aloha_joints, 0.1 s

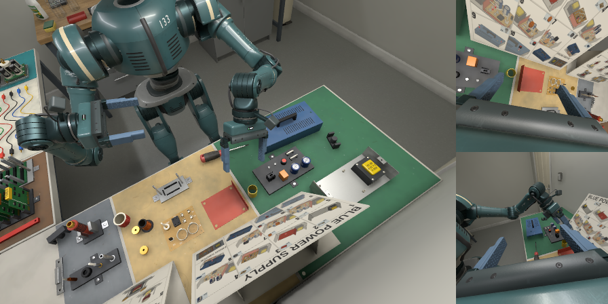R joints 35 27 7 121 -77 91 -25, 397 -139 355, 15 96 -23, 99 -15 4, 110. L joints 59 20 -43 95 -131 90 53, 577 60 202, 46 -33 -82, -4 -93 36, 110. Torso joints 443. Base. Camera 835 -84 747, -49 19 -85, 50 86 -9
[1.036, 0.354, -0.750, 1.655, -2.283, 1.565, 0.922, 1.00, 0.604, 0.473, 0.118, 2.105, -1.345, 1.580, -0.443, 1.00, 0.443, 0.000, 0.000, 0.000]

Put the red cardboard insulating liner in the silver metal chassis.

[1.119, 0.311, -0.906, 1.581, -2.318, 1.570, 0.964, 1.00, 0.605, 0.473, 0.119, 2.105, -1.345, 1.580, -0.442, 1.00, 0.442, 0.000, 0.000, 0.000]
